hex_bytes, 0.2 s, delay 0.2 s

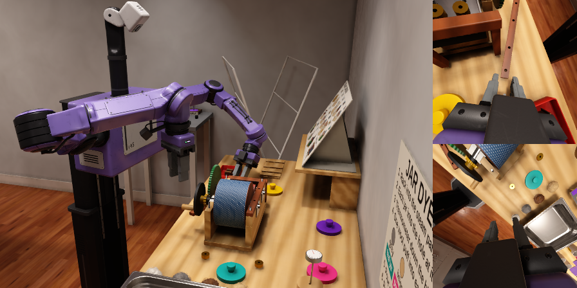R -105 423 993, 0 100 0, 64 0 -77, 34. L 87 649 1456, -39 80 -46, -76 1 65, 29. Base. Camera 695, 0 32 95, 100 0 0

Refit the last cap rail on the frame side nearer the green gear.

800800800800800800A25800802861800800800B1D800800800
